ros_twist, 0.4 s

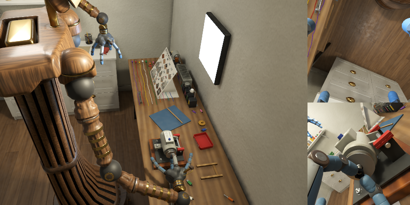R 531 -318 928, 20 98 0, 0 0 -100, 13, tips 0 -15 163, 122 0 174, 0 17 162, -121 0 174. L 329 529 1215, 0 0 -100, -49 -87 0, 195, tips 0 110 179, 110 0 179, 0 -110 179, -110 0 179. Base. Camera 72 -1170 2166, 28 71 -64, 94 -34 2

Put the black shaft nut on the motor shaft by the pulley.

right_twist: {linear: {x: 0.002, y: 0.005, z: 0.002}, angular: {x: 0.00, y: 0.00, z: 0.00}}
right_gripper: {position: 0.000}
right_thumb: {thumb_x: 0.000, thumb_y: 0.000, thumb_z: 0.000}
right_index: {index_x: 0.000, index_y: 0.000, index_z: 0.000}
right_middle: {middle_x: 0.000, middle_y: 0.000, middle_z: 0.000}
right_ring: {ring_x: 0.000, ring_y: 0.000, ring_z: 0.000}
left_twist: {linear: {x: 0.000, y: 0.000, z: 0.000}, angular: {x: 0.00, y: 0.00, z: 0.00}}
left_gripper: {position: 0.195}
left_thumb: {thumb_x: 0.000, thumb_y: 0.000, thumb_z: 0.000}
left_index: {index_x: 0.000, index_y: 0.000, index_z: 0.000}
left_middle: {middle_x: 0.000, middle_y: 0.000, middle_z: 0.000}
left_ring: {ring_x: 0.000, ring_y: 0.000, ring_z: 0.000}
cmd_vel: {linear: {x: 0.000, y: 0.000}, angular: {z: 0.000}}
